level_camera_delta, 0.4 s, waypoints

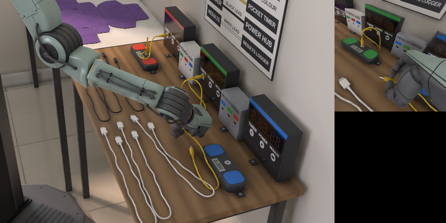R 87 889 1155, -19 94 27, 82 0 57, 0, tips 22 42 128, 25 66 130, 8 54 77, -14 52 68. Base. Camera 1702, 2 57 82, 100 -4 0

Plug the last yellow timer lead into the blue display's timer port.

R533477486500554504501t503522488i504481489m500500499r500500499 B500500500
